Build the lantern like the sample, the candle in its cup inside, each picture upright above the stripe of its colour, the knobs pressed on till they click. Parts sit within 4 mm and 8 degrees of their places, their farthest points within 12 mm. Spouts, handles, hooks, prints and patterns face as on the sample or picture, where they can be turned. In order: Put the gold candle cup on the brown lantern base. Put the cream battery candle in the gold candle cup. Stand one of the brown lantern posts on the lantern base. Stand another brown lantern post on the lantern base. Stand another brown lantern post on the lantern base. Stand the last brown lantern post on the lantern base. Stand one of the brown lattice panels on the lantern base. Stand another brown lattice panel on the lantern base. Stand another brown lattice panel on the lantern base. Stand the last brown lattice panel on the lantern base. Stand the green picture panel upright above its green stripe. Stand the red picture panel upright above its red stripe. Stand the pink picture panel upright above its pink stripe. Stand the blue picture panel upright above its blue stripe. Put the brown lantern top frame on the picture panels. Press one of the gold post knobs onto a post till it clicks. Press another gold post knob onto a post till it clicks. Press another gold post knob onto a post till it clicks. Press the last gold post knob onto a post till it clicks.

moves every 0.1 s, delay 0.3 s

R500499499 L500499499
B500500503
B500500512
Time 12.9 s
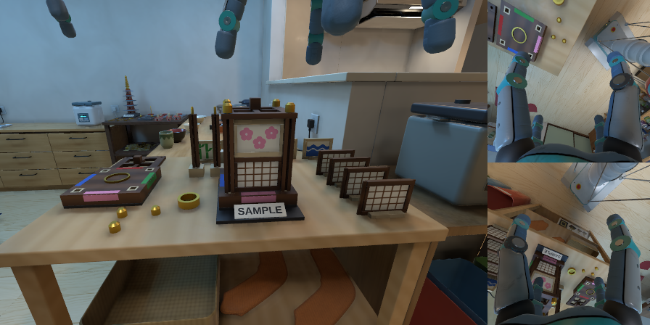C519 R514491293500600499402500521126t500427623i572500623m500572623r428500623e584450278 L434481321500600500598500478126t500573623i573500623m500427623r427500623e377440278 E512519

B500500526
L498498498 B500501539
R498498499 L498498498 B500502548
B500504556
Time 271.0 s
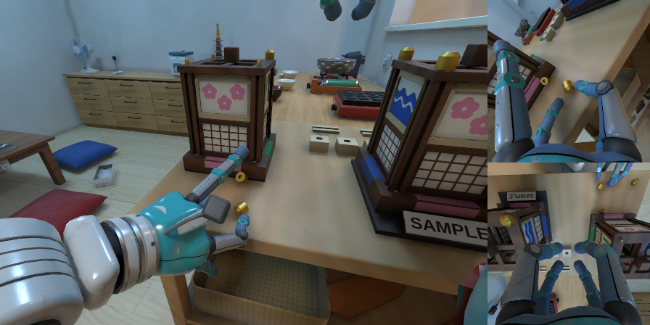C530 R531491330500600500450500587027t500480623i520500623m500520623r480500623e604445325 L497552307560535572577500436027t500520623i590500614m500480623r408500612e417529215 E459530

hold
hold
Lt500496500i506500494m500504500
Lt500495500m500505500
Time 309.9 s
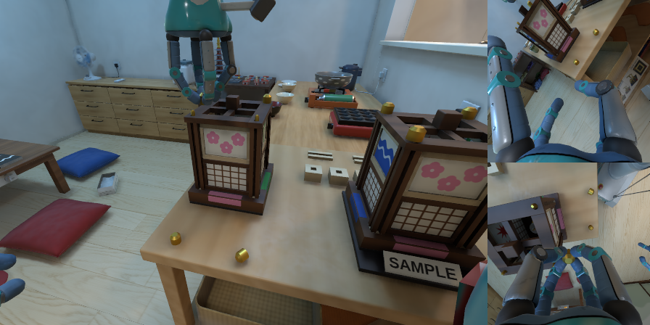C530 R485517334499600499407499465012t500487623i513500623m500513623r487500623e555441339 L441551282559536573578500437028t500521623i595500610m500479623r408500612e380489193 E459530

R500500539501500500500
R499500538
R499501537
R500502533e489508501
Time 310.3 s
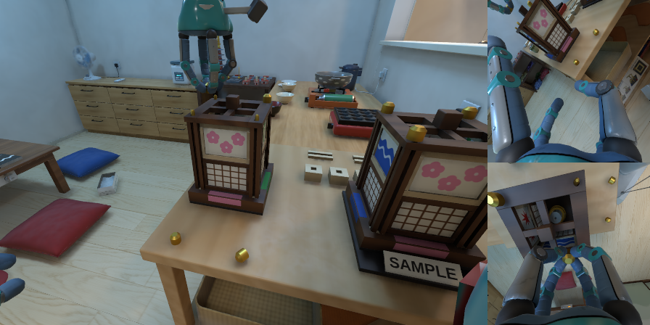C530 R484517352500600499406499465012t500487623i513500623m500513623r487500623e554445340 L441551282559536573578500437028t500521623i595500610m500479623r408500612e380489193 E459530

R500504525e490508501
R500506515e493507501
R500508507
R501504503
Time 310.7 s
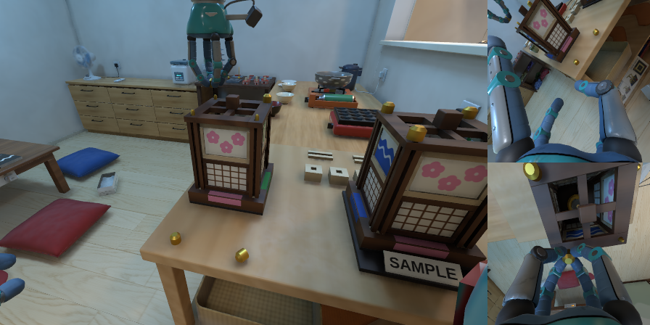C530 R484518368499600499407499465012t500487623i513500623m500513623r487500623e550449341 L441551282559536573578500437028t500521623i595500610m500479623r408500612e380489193 E459530

hold
hold
hold
hold
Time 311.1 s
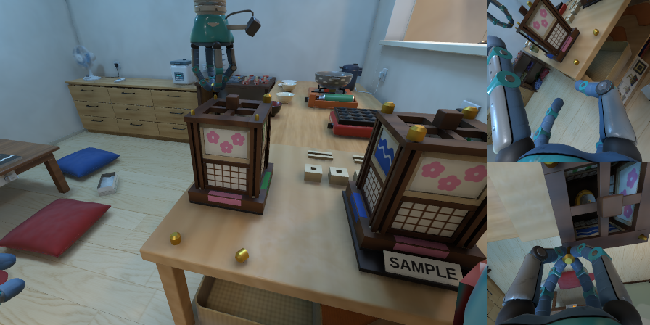C530 R484522373499600499407499464012t500487623i513500623m500513623r487500623e548452341 L441551282559536573578500437028t500521623i595500610m500479623r408500612e380489193 E459530

R500499499
R500500498
R500501498
R501502499
R501503499
R501504499
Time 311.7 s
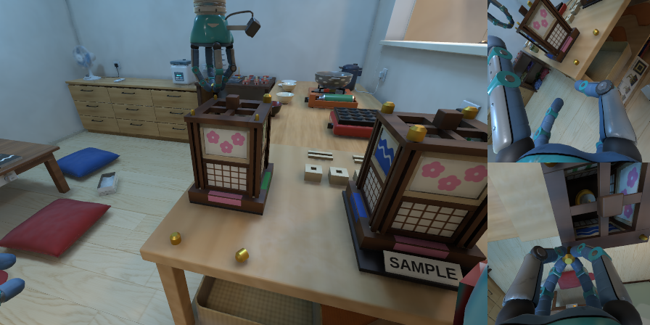C530 R483522372499600500406499465012t500487623i513500623m500513623r487500623e548452342 L441551282559536573578500437028t500521623i595500610m500479623r408500612e380489193 E459530

R501503499
R501503499
R500503499
R500503499
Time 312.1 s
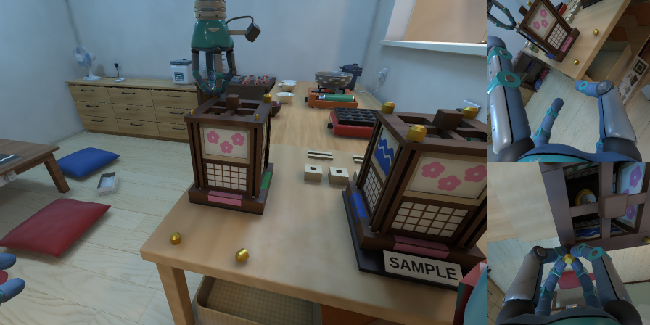C530 R483524372499600500406499465012t500487623i513500623m500513623r487500623e548452342 L441551282559536573578500437028t500521623i595500610m500479623r408500612e380489193 E459530

R501502500
R501501500
hold
hold
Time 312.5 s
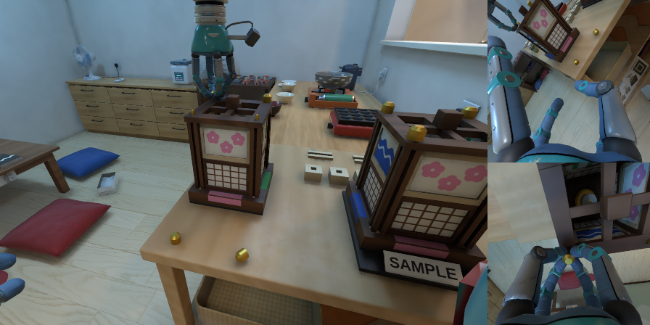C530 R483526372499600500406499465012t500487623i512500623m500512623r487500623e548454342 L441551282559536573578500437028t500521623i595500610m500479623r408500612e380489193 E459530

R501502499t500523484i467500474m500467474r533500474
R501505499t500533471i458500454m500457453r542500454
R501507500t500533470i458500452m500457451r542500452
R501509500i458500453m500457452r542500453
R501511499
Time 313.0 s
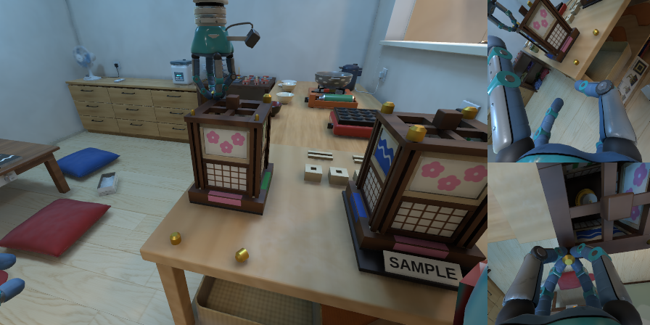C530 R483526372499600500406499465011t500488622i512500622m500512623r488500622e548454342 L441551282559536573578500437028t500521623i595500610m500479623r408500612e380489193 E459530

R502514499t500532472i459500454m500457453
R502516500
R502518500
R502519499
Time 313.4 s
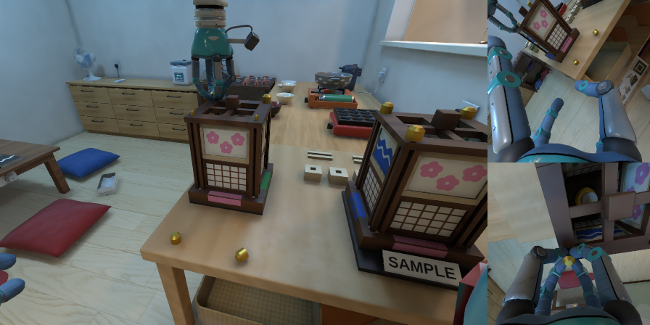C530 R483527373498600501406498465009t500489621i511500621m500512622r488500622e547455343 L441551282559536573578500437028t500521623i595500610m500479623r408500612e380489193 E459530

R503520499
hold
hold
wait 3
R503521500
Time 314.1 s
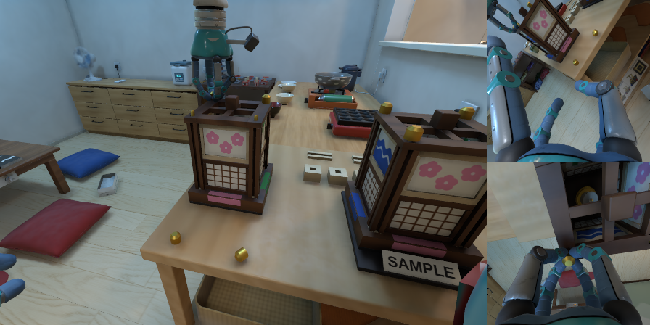C530 R483527373498600501406498465009t500489621i511500621m500512622r488500622e547455343 L441551282559536573578500437028t500521623i595500610m500479623r408500612e379489194 E459530

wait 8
R503514499
R503508499t500526480i464500468m500463467r536500468
R502503500t500510495i485500492m500484492r515500492
R502500499t500499500i500500501m500500501r500500501
R502500499t500498500i501500500m500501500r498500500
R501500500t500498499i502500499m500502499r498500499
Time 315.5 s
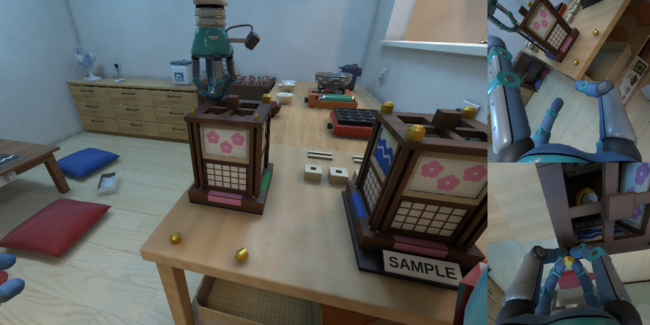C530 R483526372498600500406499465010t500489621i511500621m500512622r488500622e548455342 L441551282559536573578500437028t500521623i595500610m500479623r408500612e380489193 E459530

R501499500t500498499i502500499m500503499r497500499
R501497499t500498499i502500499
R501492499
R501489499t500499500i502500500m500502500r498500500
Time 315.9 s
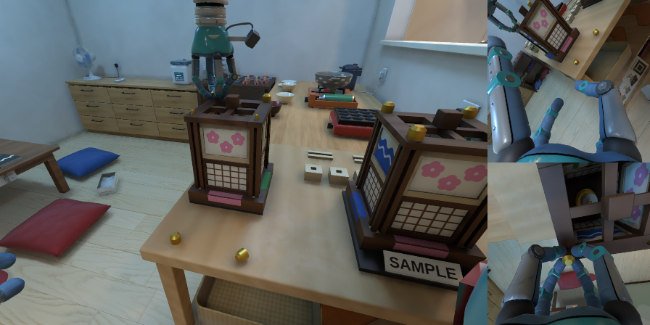C530 R483526372499600500406499465016t500485622i514500622m500514623r485500622e548454342 L441551282559536573578500437028t500521623i595500610m500479623r408500612e380489193 E459530

R501488500t500498502i503500501m500503501r498500501
R500489500t500498502i503500501r498500501
R500492500t500498501r498500501
Rt500498500i502500501
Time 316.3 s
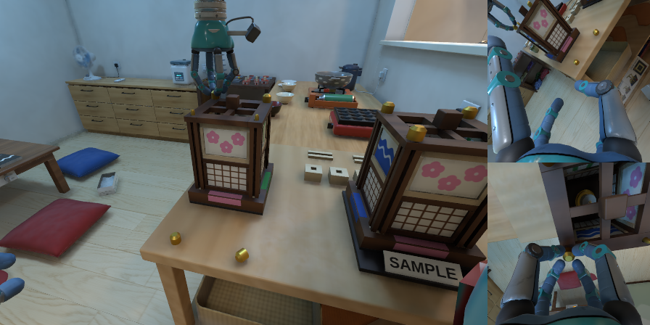C530 R484523372499600500406499465020t500484621i516500622m500517622r483500622e548453342 L441551282559536573578500437028t500521623i595500610m500479623r408500612e380489193 E459530

Rm500501500
Rt500504500i497500500m500496500r504500500
Rt500504500i495500500m500495500r505500500
Rm500495500
Rt500504500i495500500m500494500r505500500
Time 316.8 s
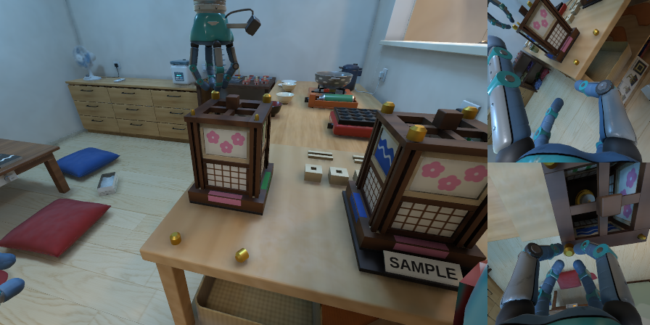C530 R483521373499600500407499465025t500481623i519500623m500519623r481500623e548452342 L441551282559536573578500437028t500521623i595500610m500479623r408500612e380489193 E459530

Rt500504501i495500500m500494500r505500500
Ri495500500m500494500r505500500
Rt500504500i495500500m500494500r505500500
Rt500506500i495500500m500494500r505500500
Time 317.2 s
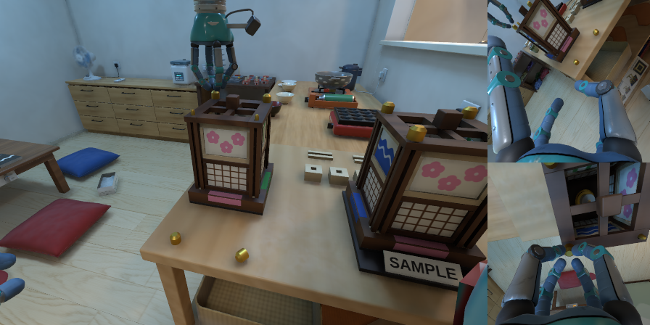C530 R483521373499600500406499465016t500485623i514500623m500514623r486500623e548452342 L441551282559536573578500437028t500521623i595500610m500479623r408500612e380489193 E459530

Ri495500500m500494500r505500500
Rt500505500i494500500m500495499r506500500
Ri496500499m500496498r504500499
Rt500506497i492500496m500490495r508500496
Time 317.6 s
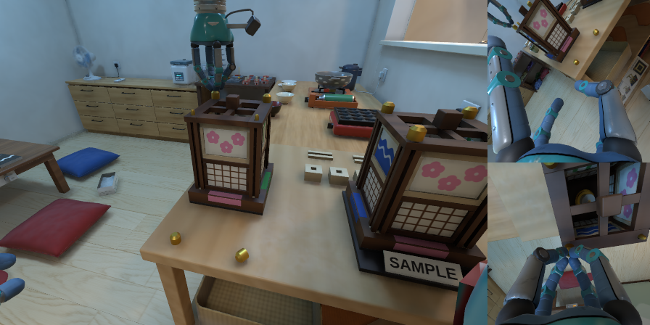C530 R483521373499600500406499465005t500490623i509500623m500508624r491500624e548452342 L441551282559536573578500437028t500521623i595500610m500479623r408500612e380489193 E459530

Rt500506497i492500495r509500495
Rt500506497i492500496
hold
R501499499
R501502499
R501504499
R501506499m500491496r508500496
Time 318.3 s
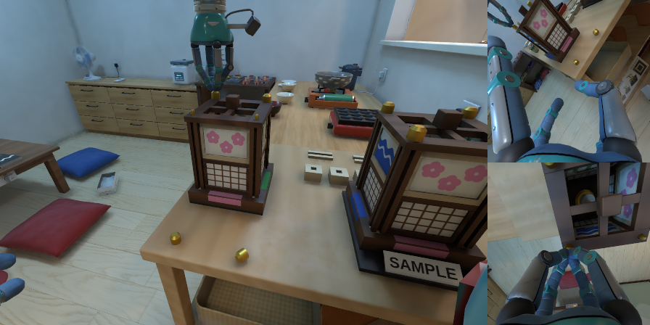C530 R483521373499600500406499465000t500493624i507500624m500506625r493500624e548452342 L441551282559536573578500437028t500521623i595500610m500479623r408500612e380489193 E459530

R501509499t500508496i489500494m500486494r512500494
R501512500
R502514500
R503516500
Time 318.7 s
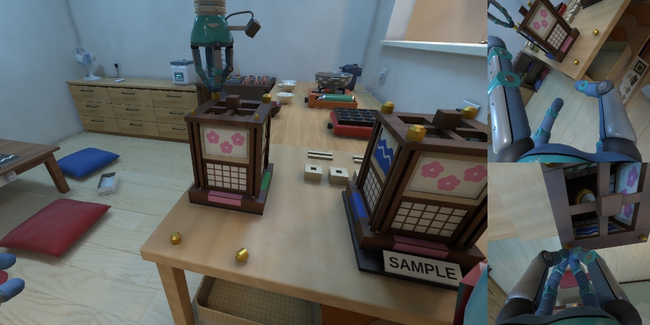C530 R483522373499600500406499465000t500493624i507500624m500506625r493500624e548453342 L441551282559536573578500437028t500521623i595500610m500479623r408500612e380489193 E459530

R503518500
R503519500
R503520500
R503521500
